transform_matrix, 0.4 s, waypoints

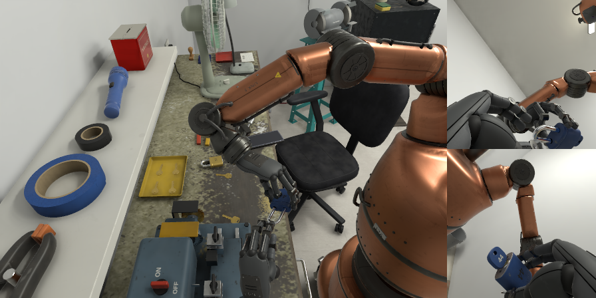R 466 91 293, -29 30 -91, -74 53 42, 38, tips 7 24 106, 21 74 107, 2 76 110, -8 34 56. L 494 173 291, -34 -94 -5, -28 15 -95, 23, tips 13 -21 104, 20 -57 105, 5 -57 105, -8 -34 55. Camera 546 473 768, 5 -75 -66, -100 -1 -7
right matrix: -0.606 -0.740 -0.293 0.466 -0.793 0.529 0.304 0.091 -0.070 0.416 -0.907 0.293; gripper: 0.038; thumb: 0.007 0.024 0.106; index: 0.021 0.074 0.107; middle: 0.002 0.076 0.110; ring: -0.008 0.034 0.056
left matrix: -0.897 -0.285 -0.338 0.494 0.307 0.149 -0.940 0.173 0.318 -0.947 -0.047 0.291; gripper: 0.023; thumb: 0.013 -0.021 0.104; index: 0.020 -0.057 0.105; middle: 0.005 -0.057 0.105; ring: -0.008 -0.034 0.055

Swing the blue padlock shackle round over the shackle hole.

right matrix: -0.606 -0.740 -0.293 0.466 -0.793 0.528 0.305 0.091 -0.071 0.417 -0.906 0.293; gripper: 0.024; thumb: 0.010 0.045 0.101; index: 0.021 0.066 0.108; middle: 0.002 0.064 0.110
left matrix: -0.895 -0.295 -0.334 0.494 0.301 0.150 -0.942 0.172 0.328 -0.944 -0.045 0.291; gripper: 0.014; thumb: 0.013 -0.026 0.104; index: 0.020 -0.052 0.105; middle: 0.005 -0.052 0.105
